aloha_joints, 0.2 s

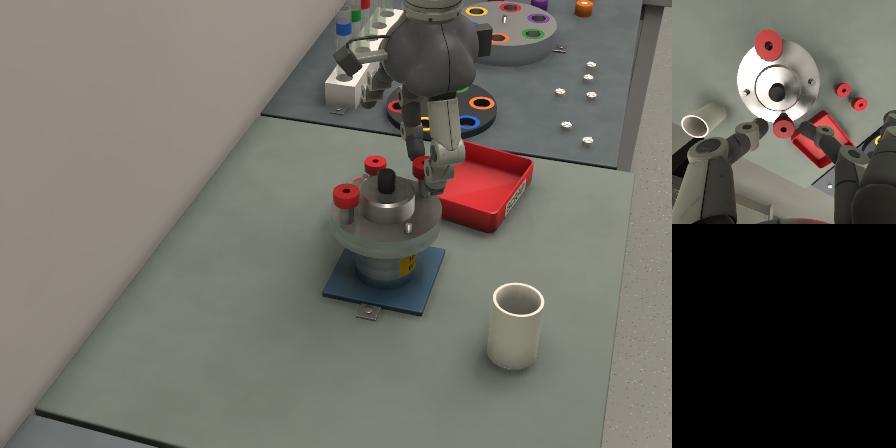R joints 0 12 -18 111 -14 68 19, 510 -131 151, 0 0 -100, 54 -84 0, 41, tips 0 -34 176, 30 125 157, 0 31 178, -30 124 157. Torso joints 666. Camera 325 706 711, 26 -75 -61, -95 -31 -2
[-0.006, 0.205, -0.320, 1.937, -0.250, 1.183, 0.324, 0.27, 0.000, -0.034, 0.176, 0.030, 0.125, 0.157, 0.000, 0.031, 0.178, -0.030, 0.124, 0.157, 0.666]

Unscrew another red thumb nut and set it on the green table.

[-0.006, 0.206, -0.320, 1.938, -0.248, 1.181, 0.324, 0.21, 0.000, -0.029, 0.176, 0.030, 0.125, 0.157, 0.000, 0.026, 0.178, -0.030, 0.124, 0.157, 0.666]
